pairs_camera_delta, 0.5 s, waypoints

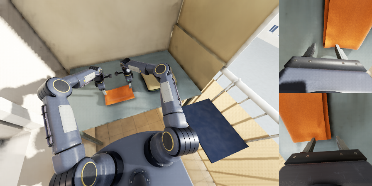R -96 -82 922, 2 61 79, -31 -75 58, 70. L -306 -25 881, -1 56 83, 31 79 -53, 66. Base. Camera 1542, 0 -56 -83

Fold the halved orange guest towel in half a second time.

R: position x=+1 y=+14 z=+14 rotation rx=-5.2 ry=+1.4 rz=-0.9 | L: position x=+2 y=+16 z=+10 rotation rx=-1.4 ry=+0.4 rz=-0.3 grip=-6 | base forward=+0 left=+0 turn_left=+0.0
